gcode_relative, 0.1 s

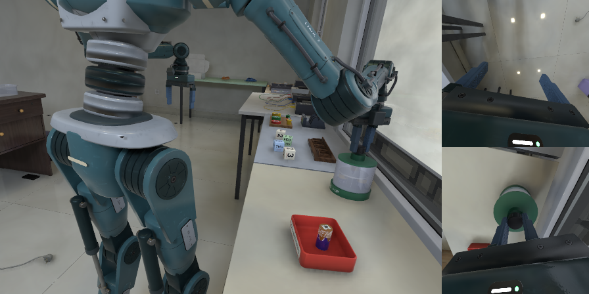R 430 -472 142, 0 0 -100, 67 -74 0, 28. L 463 219 168, 0 0 -100, 0 100 0, 110. Base. Camera -394 -492 369, 82 48 -33, 52 -85 6

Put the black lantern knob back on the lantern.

T1 G91 G1 X0.0 Y0.0 Z0.0 A0.0 B0.0 C0.0 S38.4
